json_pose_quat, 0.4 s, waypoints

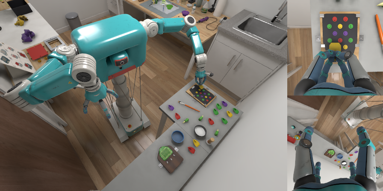R 412 -232 438, 0 0 -100, 0 100 0, 126, tips 0 -73 123, 72 0 123, 0 72 123, -72 0 123. L 429 525 84, 40 4 -91, 74 -61 30, 1, tips 0 6 122, 6 0 123, 0 -8 123, -9 0 123. Base. Camera 765 -246 965, -46 30 -83, 54 84 1
{"right": {"position": [0.412, -0.232, 0.438], "rotation": [0.001, 0.000, -1.000, 0.000], "gripper": 0.126, "thumb": [0.000, -0.073, 0.123], "index": [0.072, 0.000, 0.123], "middle": [0.000, 0.072, 0.123], "ring": [-0.072, 0.000, 0.123]}, "left": {"position": [0.429, 0.525, 0.084], "rotation": [0.075, 0.875, 0.437, 0.193], "gripper": 0.001, "thumb": [0.000, 0.006, 0.122], "index": [0.006, 0.000, 0.123], "middle": [0.000, -0.008, 0.123], "ring": [-0.009, 0.000, 0.123]}, "base": [0.000, 0.000, 0.000]}

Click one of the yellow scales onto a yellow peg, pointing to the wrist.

{"right": {"position": [0.411, -0.232, 0.439], "rotation": [0.000, 0.000, -1.000, 0.000]}, "left": {"position": [0.425, 0.523, 0.075], "rotation": [0.074, 0.873, 0.441, 0.193], "gripper": 0.000, "thumb": [0.000, -0.001, 0.118], "index": [-0.005, 0.000, 0.116], "middle": [0.000, 0.005, 0.115], "ring": [0.004, 0.000, 0.116]}}
